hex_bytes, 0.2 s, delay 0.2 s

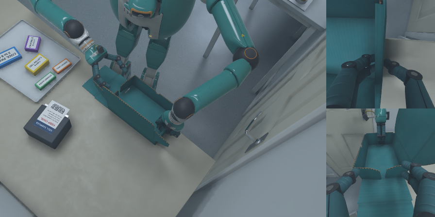R -20 1014 601, 70 42 -57, -62 -2 -78, 86, tips 0 -53 145, 12 51 147, -12 51 147. L 194 1082 421, -8 100 5, 79 10 -61, 5, tips 0 13 144, 12 -9 145, -12 -9 144. Base. Camera 1963, 15 89 42, 99 -17 0

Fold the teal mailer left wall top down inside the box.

7248328717FC81A7FD50A800800800800800800800800800800800800800800800FFF800800800800800800800800800800800800
